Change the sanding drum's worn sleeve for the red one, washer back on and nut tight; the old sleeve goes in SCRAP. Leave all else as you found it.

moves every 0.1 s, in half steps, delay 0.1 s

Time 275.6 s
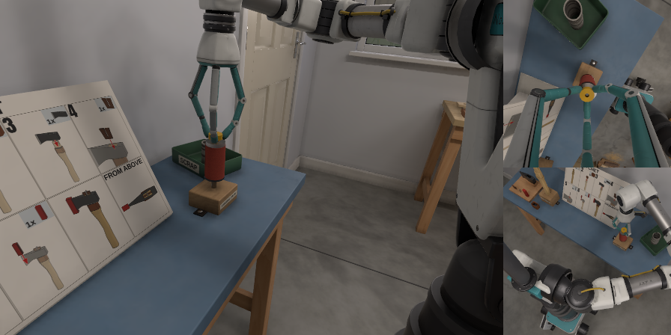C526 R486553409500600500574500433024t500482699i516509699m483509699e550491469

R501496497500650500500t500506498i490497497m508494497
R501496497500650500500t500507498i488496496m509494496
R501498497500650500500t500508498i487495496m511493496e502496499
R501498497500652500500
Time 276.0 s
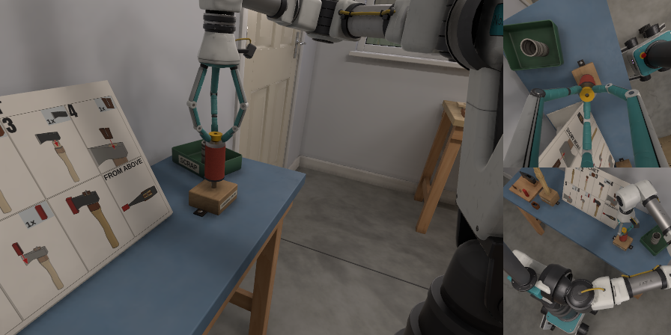C526 R486553409500600500501500400024t500482699i516509699m483510699e550492469

R501496497500626500500t500509498i487494496m511492496
R501496497500582500500t500509497i486494495m512492495
hold
hold
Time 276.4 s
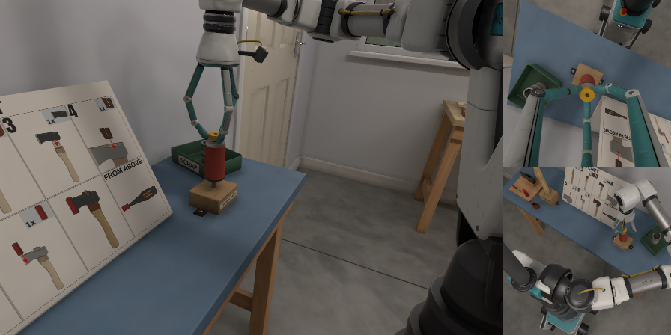C526 R486553409500600500440500420024t500482699i516509699m484510699e550491469

Rm512492496
Rt500507498i488495496m510493497
Rt500506499i490496497m508494498
hold
Rm508494497
R499496498
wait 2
R501496497500498500500t500505499i492497498m506496498
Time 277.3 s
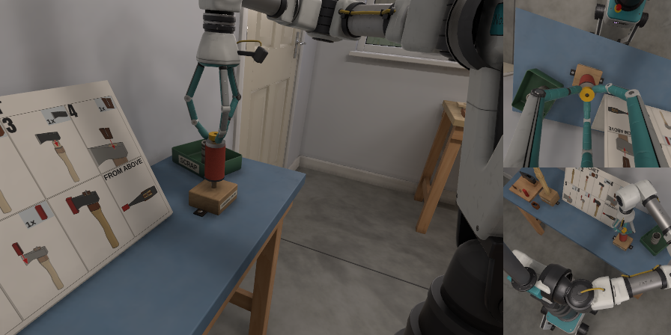C526 R486553409500600500438500421025t500481699i516509699m483509699e550491469

R501496497500488500500t500502499i497499499m502499499
R501496497500450500500t500499500i501500500m499500500
R501496497500406500500t500499500i501501500m499501500
R501496497500372500500t500498500i502501500m499501500
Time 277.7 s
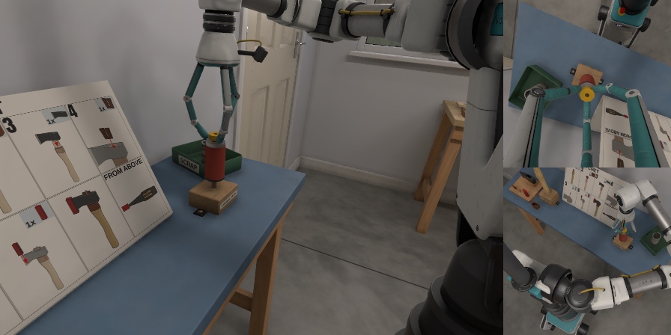C526 R486553409500600500456500410028t500480699i518510700m482510699e550491469

R501498497500356500500t500498500i502501500m498502500e505498502
R501498497500352500500t500496500i504502500m496502500
R501498497500350500500t500496500
R501498497501350502500
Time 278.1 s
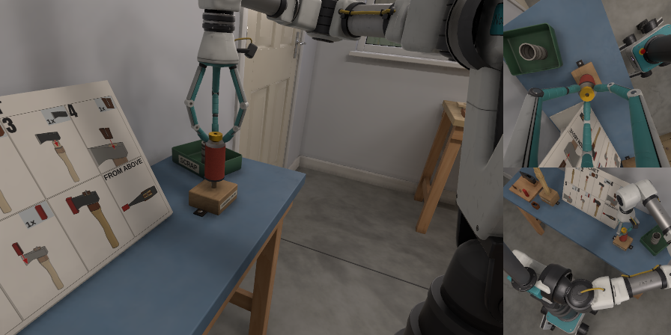C526 R486553409500600500534500406036t500476699i521512700m478512699e550491469

R501498497501350502500m499501500
R501498497501350502500
R501498497500350500500i501500500e503498501
R501498497500350500500
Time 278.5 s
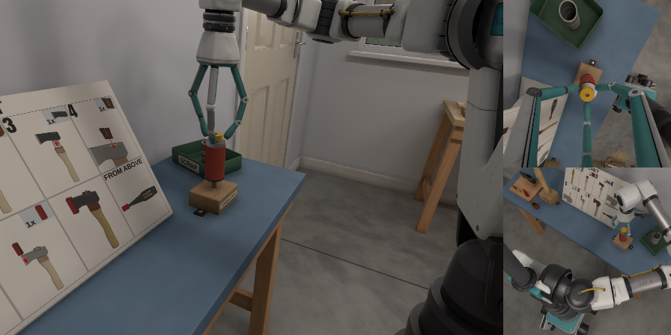C526 R486553409500600500593500462038t500475699i522513700m478513699e550492469

R501498497500350500500
R501496497501350502500
R501496497501350502500
R501498497500350500500
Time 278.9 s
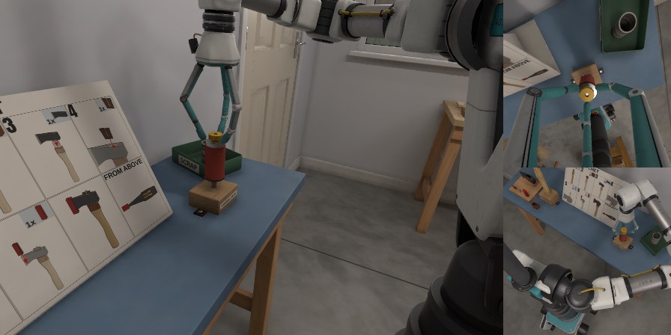C526 R486553409500600500590500543039t500475699i523513700m477513699e550492469

R501498497500350500500e505498502
R501498497500350500500
R501498497500350500500
R501496497500350500500
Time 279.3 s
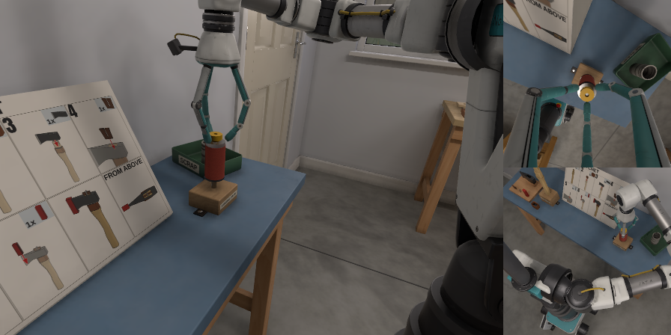C526 R486553409500600500529500596039t500475699i523513700m477513699e550492469

R501498497500358500500
R501498497500396500500
hold
hold
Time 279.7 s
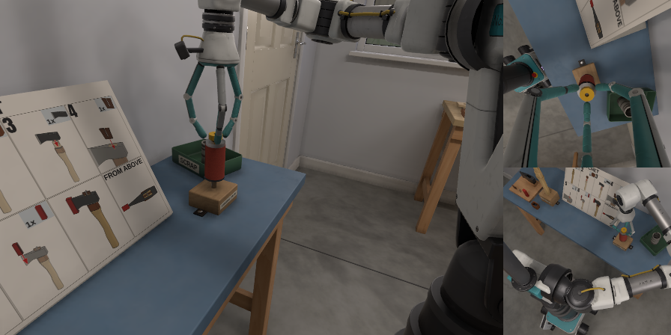C526 R486553409500600500466500594039t500475699i523513700m477513699e550492469

R501498497500494500500
hold
hold
hold
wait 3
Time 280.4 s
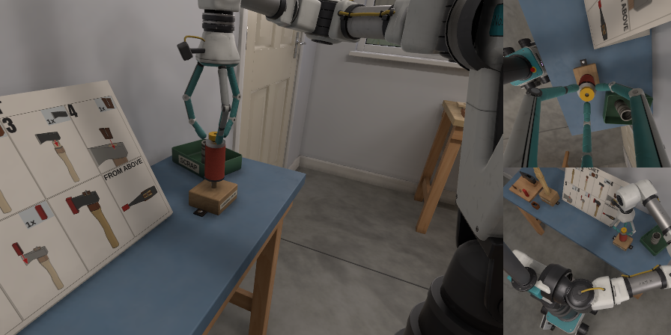C526 R486553409500600500464500593039t500475699i523513700m477513699e550492469

hold
Rt500504500i495498499m504498500
hold
Rt500504500i495498500m504498500
Rt500504500i497498500m504498500
Rt500504500i497498500m504498500
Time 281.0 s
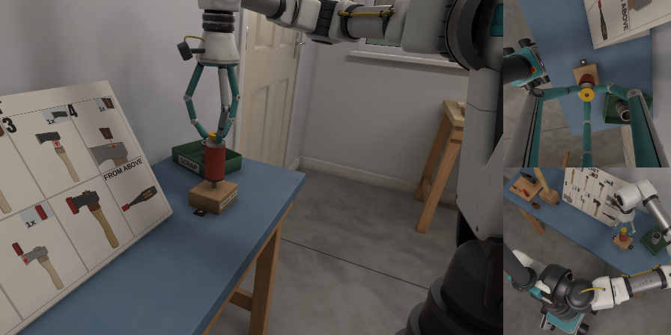C526 R486553409500600500464500593028t500479699i517510699m482511699e550492469

Rt500500501i496497500m504498500
Rt500502499i497498499m503498499
Rt500508498i491495497m509494497
Rt500513495i485491494m515491494
Rt500514495i483490493m517490493
R501498497501524502500
R501498497501568502500e504496501
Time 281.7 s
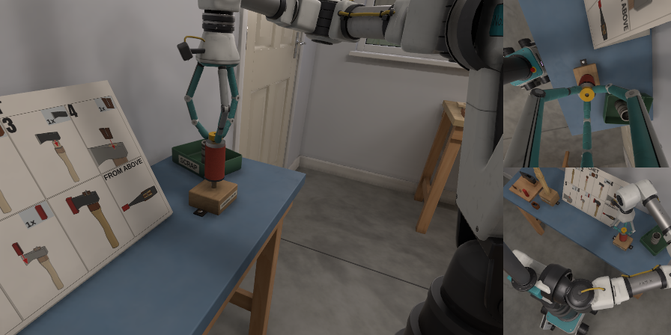C526 R486553409500600500466500594024t500482698i516509699m484509699e550493469

R501498497500608500500m516490494
R501498497500634500500
R501498497500642500500
R501498497500646500500e505498502
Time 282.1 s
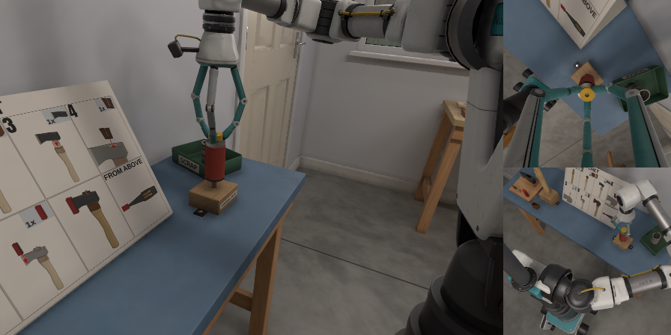C526 R486553409500600500529500596024t500482698i516509699m485510699e550492469

R501498497500646500500
R501498497500646500500
R501498497500646500500
R501498497500646500500
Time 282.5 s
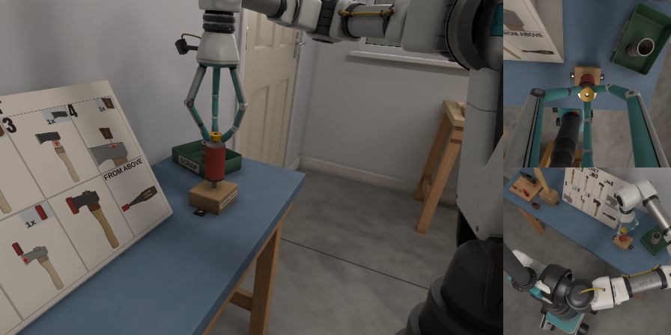C526 R486554409500600500589500545024t500482698i516509699m485510699e550492469

R501498497500646500500e502498499
R501498497500646500500
R501498497500646500500
R501498497500646500500
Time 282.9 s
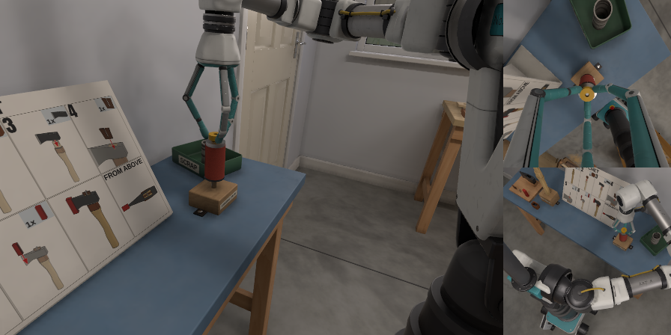C526 R486554409500600500594500467024t500482698i516509699m485510699e550492469

R501498497500646500500t500512497i482492494m515489494
R501498497500648500500e505496502
R501498497500640500500
R501498497500626500500
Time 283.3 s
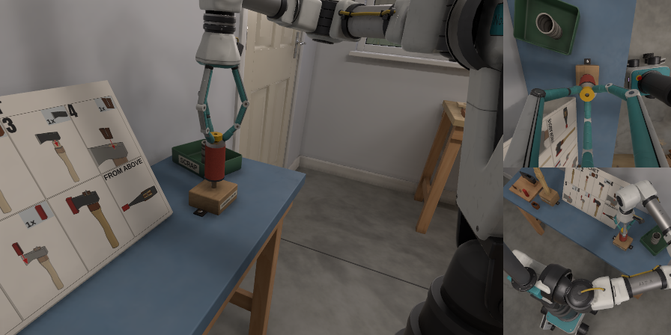C526 R486554409499600500541500409024t500482699i516509699m485510699e550491469

R501498497499606498500m514488494
R501498497499588498500
R501498497500564500500i480495493m512486494
R501498497500538500500
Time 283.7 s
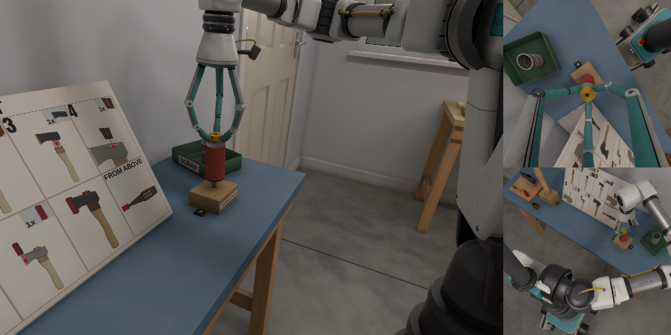C526 R486554409500600500489500401024t500481699i517507699m486511699e550492469

Ri479497493m511484494
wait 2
Ri479498494m511483494
Rt500509497i485497496m509489496
R501496497t500503499i495500499m503496499
R501494497t500499500i501500500m499500500
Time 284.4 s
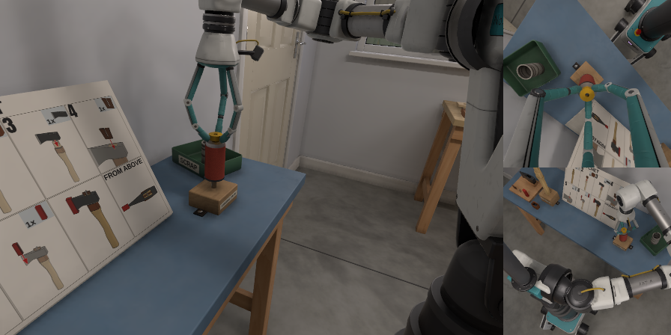C526 R486554409500600500483500402025t500481699i518507699m486512699e550492469

R501488497t500499500i501501500m499500500
R501482497t500498500i501501500m498500500
R501466497t500498500i501502500m498500500
R501450497t500495500i505504500m494502500
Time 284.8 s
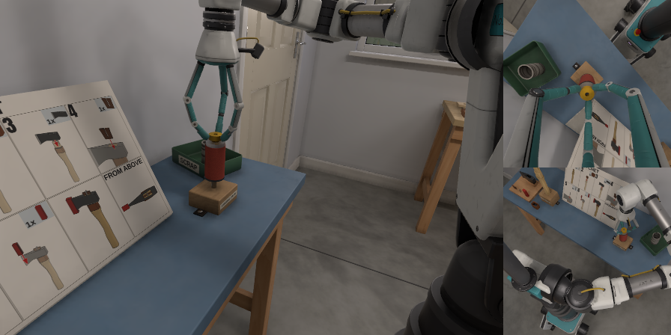C526 R486551409500600500482500402030t500478699i519508699m483513699e550491469

R501436497t500489500i509507500m489504500
R503428497t500485500i513509500m485507500
R501430497t500483500i514510500m484508500
R501438497t500483500i515510500m484508500
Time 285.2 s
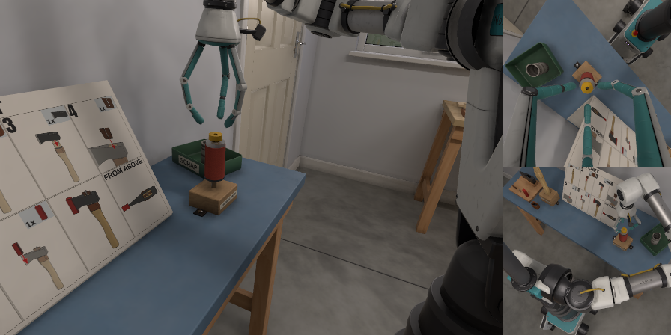C526 R486541409500600499482499402062t500462699i533518699m468519699e549487469

R501458497t500487500i512508500m487506500
hold
hold
hold
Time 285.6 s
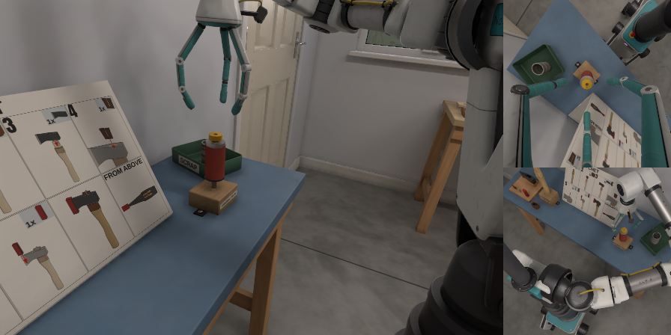C526 R486536409500600499482499402089t500449699i544525699m456525699e548485468

hold
hold
hold
hold
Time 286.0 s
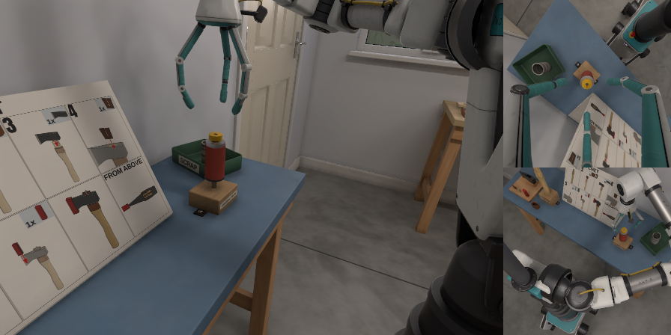C526 R486536409500600500482500402089t500449699i544525699m456525699e548485468

hold
hold
hold
hold
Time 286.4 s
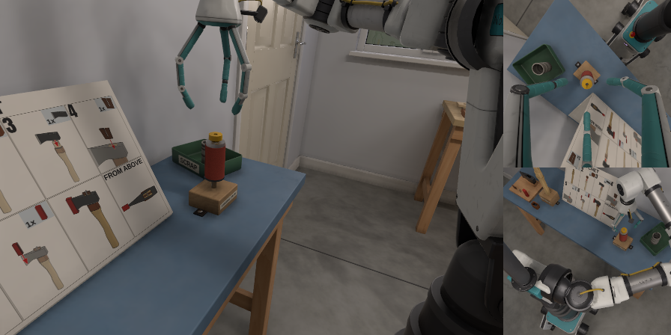C526 R486536409500600500482500402089t500449699i544525699m456525699e548485468

done
